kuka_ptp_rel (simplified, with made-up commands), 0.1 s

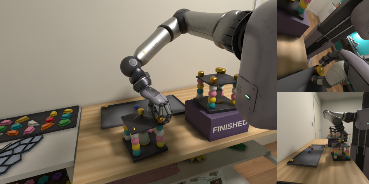R joints 117 60 43 120 129 75 67, 305 -166 952, 0 0 -100, -90 44 0, 35, tips 12 16 104, 19 63 105, 5 64 105, -8 34 53. Torso joints 830. Base. Camera 255 316 1239, 22 -91 -36, -98 -20 -9

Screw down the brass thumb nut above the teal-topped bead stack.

PTP_REL {A1 -0.25, A2 -3.44, A3 0.57, A4 0.79, A5 -2.91, A6 2.69, A7 -6.36}
GRIP(35.0)
